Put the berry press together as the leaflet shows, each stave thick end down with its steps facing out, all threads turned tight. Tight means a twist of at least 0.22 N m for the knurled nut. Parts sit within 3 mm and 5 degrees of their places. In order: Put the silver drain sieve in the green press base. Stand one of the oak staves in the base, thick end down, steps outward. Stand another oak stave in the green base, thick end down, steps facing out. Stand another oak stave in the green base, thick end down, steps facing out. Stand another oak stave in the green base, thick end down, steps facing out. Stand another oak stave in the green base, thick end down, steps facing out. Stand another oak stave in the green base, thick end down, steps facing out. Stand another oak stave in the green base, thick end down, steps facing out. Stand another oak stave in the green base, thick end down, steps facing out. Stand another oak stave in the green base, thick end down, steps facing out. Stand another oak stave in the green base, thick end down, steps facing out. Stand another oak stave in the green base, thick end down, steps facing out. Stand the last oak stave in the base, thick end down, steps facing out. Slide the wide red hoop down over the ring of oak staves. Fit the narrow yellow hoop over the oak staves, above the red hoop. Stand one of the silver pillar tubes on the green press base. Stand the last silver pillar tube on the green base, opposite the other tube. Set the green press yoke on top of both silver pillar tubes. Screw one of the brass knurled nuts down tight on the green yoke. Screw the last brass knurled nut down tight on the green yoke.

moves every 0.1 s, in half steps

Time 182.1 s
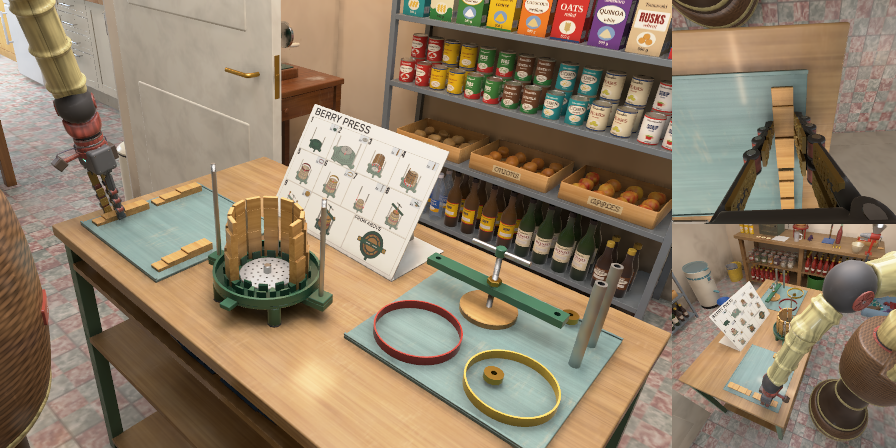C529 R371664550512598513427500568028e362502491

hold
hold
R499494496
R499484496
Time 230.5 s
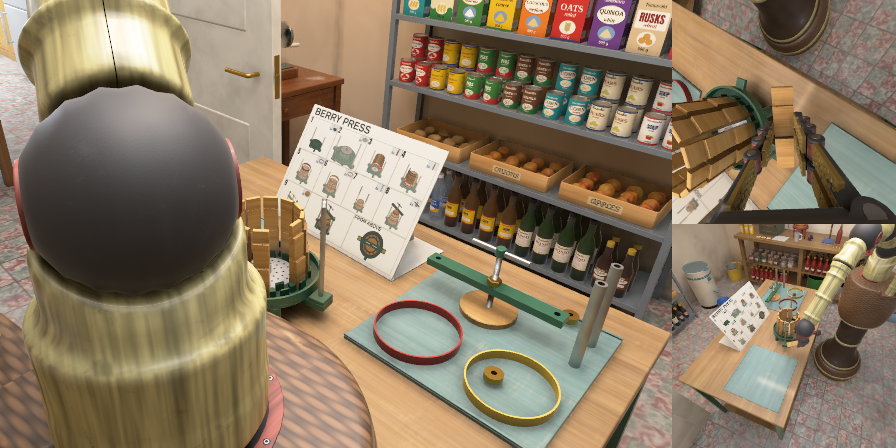C529 R428640476541589481410543510028e432504419

R529460420452450471500
R529464422452450470500
R531470421453448469500
R538476423454448471500
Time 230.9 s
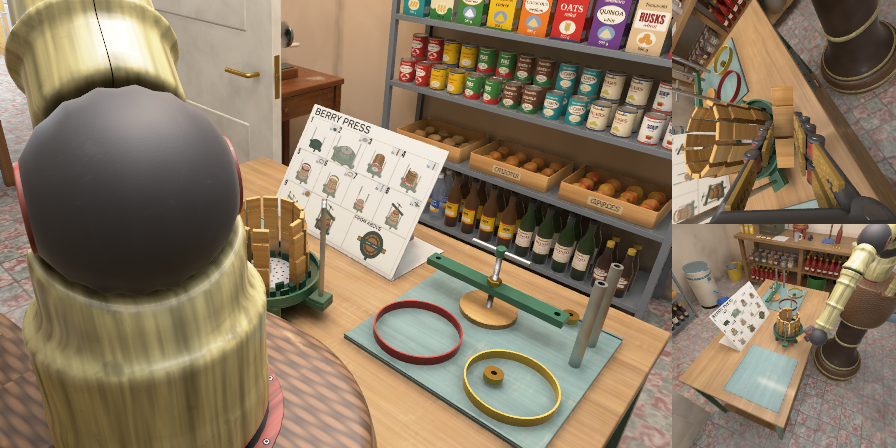C529 R435634460567570474427556460028e424506416

R544480427454450471500
R549484429452450471500
R556494435452448471500
R563504441454448471500
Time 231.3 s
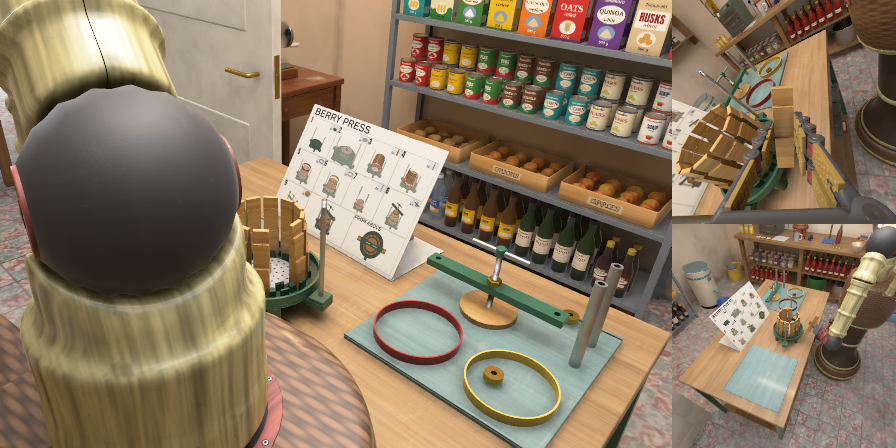C529 R446632446587546484462546420028e417508412

R570514449454450471500
R576522459454450471500
R581532470455448473500
R582540479457450474500
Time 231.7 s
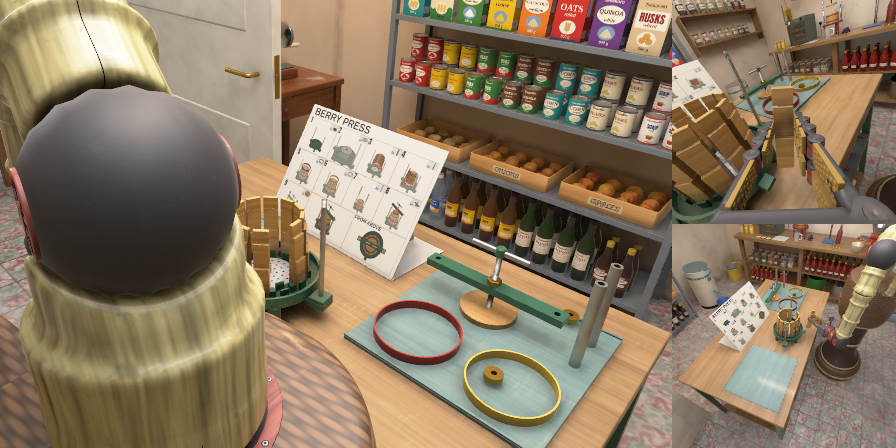C529 R463638439597525508503518402028e413517410

R577546487463458478500
R564546494472468483500
R542538497484482491500
R518528497
